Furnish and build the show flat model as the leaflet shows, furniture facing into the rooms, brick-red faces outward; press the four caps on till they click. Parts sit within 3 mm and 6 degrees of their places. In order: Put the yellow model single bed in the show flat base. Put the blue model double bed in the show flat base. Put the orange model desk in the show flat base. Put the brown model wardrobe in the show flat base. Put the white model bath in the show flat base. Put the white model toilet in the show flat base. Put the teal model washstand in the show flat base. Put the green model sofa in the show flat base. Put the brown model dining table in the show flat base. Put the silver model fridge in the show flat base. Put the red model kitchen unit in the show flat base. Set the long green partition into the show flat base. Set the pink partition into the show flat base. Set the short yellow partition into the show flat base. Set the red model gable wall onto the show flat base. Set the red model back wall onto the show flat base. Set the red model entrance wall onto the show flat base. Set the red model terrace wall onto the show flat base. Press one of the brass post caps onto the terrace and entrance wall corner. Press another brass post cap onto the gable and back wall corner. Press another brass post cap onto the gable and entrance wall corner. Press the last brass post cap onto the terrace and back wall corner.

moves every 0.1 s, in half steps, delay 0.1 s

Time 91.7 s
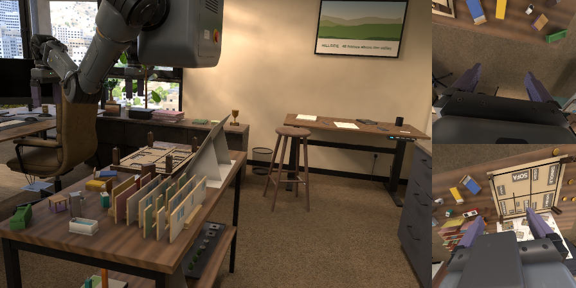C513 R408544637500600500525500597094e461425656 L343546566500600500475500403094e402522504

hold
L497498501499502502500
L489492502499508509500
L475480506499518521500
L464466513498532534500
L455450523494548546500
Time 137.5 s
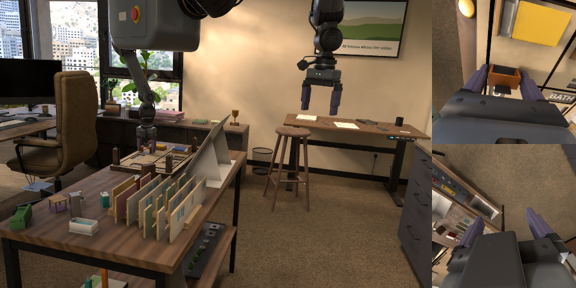C513 R582532514500600500563500423094e566413460 L412622684500600500597500475069e391485659

L499454502
L499432502
L502424494500498500509
L505434484498496499500
L507454462498488499500
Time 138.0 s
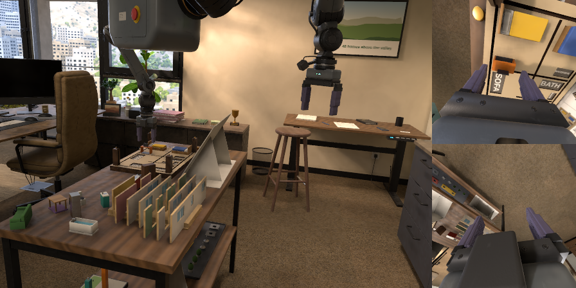C513 R582532514500600500563500423094e566413460 L412606684500600500597500476069e382474659

L514476436500480500500
L518492415500474500500
L520498401500470500500
L521498395500468500500
L522498393498466499500
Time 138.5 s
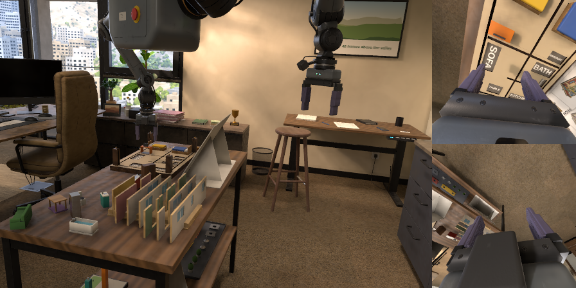C513 R582532514500600500563500423094e566413460 L416601663500600501600500499078e376468657

L523498396498466499500
L523498396500468500500
L522498393500468500500
L521498395498468499500e519526503
L523498396498468499500
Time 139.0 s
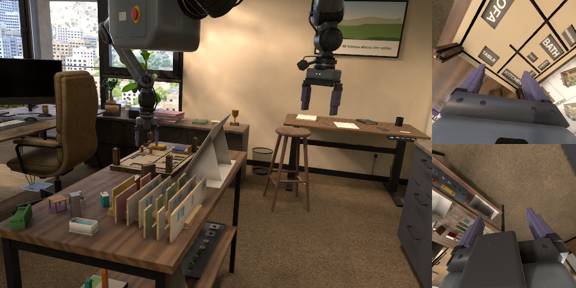C513 R582532514500600500563500423094e566413460 L423600634500600500595500530078e377472656

L525498397500466500500
L521498395499468502500
L522498398499468502500
L518504412500472500500
L514514429500478500500
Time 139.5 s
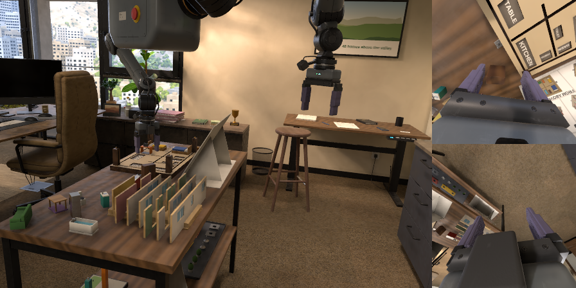C513 R582532514500600500563500423094e566413460 L429600606500600500582500558078e384484656

L508524453500486500500
L507528478500494500500
L502522494500498500500
L500510500
L500502500
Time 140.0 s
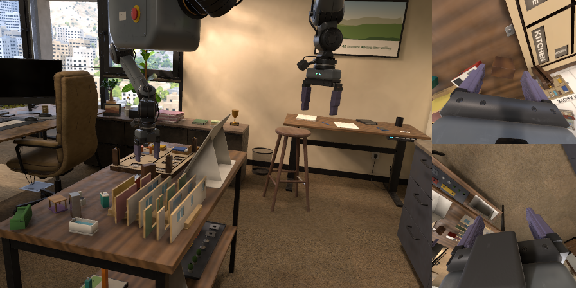C513 R582532514500600500563500423094e566413460 L431605597500600500576500565078e389494653

hold
hold
L500500500
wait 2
L503512495
L508524491
L509536489
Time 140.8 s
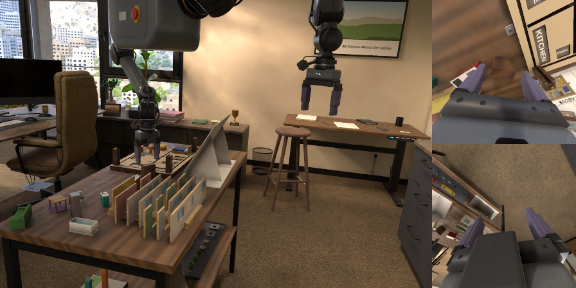C513 R582532514500600500563500423094e566413460 L431607597500600500576500565078e390495652

L506546494e525526490
L502552497
L503550499
L500542500
L500532500
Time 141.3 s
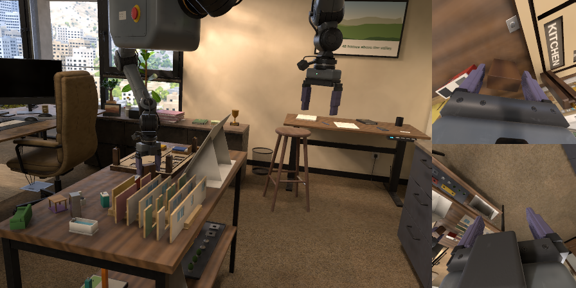C513 R582532514500600500563500423094e566413460 L432620595500600500576500565078e395503649

L500516500
L498504499
hold
L500500500500500500460
L500500500500500500460
L500500500500500500460
hold
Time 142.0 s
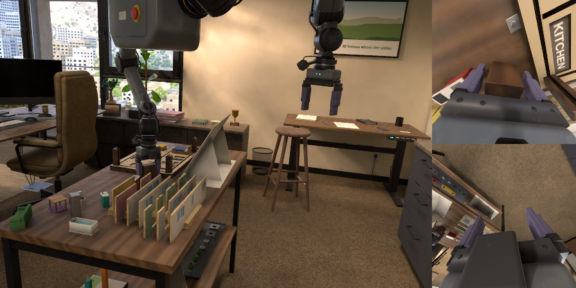C513 R582532514500600500563500423094e566413460 L432623595500600500576500565078e396505648

L500500500500500500460
L500500500500500500460
L500500500500500500490
L500500500500500500490
L500492500500500500490
L500478500
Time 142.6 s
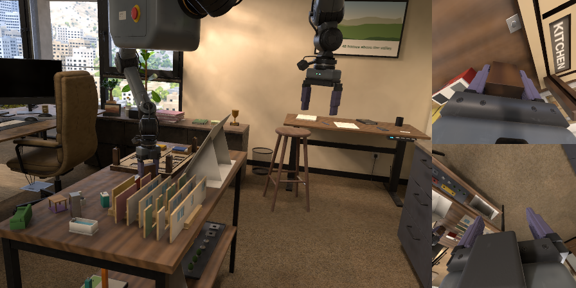C513 R582532514500600500563500423094e566413460 L432623595500600500576500565059e396505648

L500466500
L500462500
L502470501
hold
L500498500
